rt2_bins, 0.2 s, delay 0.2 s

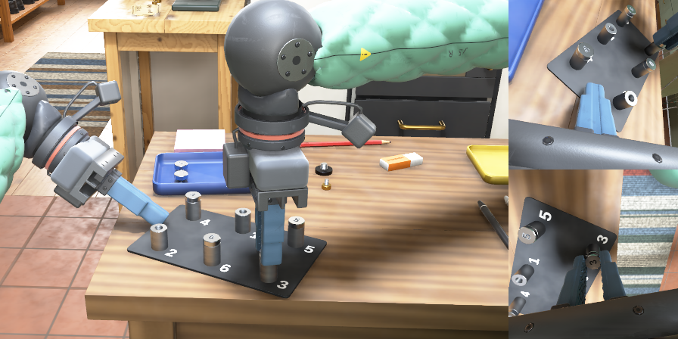R 638 -152 863, 0 0 -100, -84 54 0, 17. L 803 -128 838, -66 -48 -58, -71 64 28, 0. Camera 234 258 1227, 65 -62 -43, -69 -73 1

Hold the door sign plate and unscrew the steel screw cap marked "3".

0 128 128 128 130 128 215 255 128 128 128 128 128 128 255
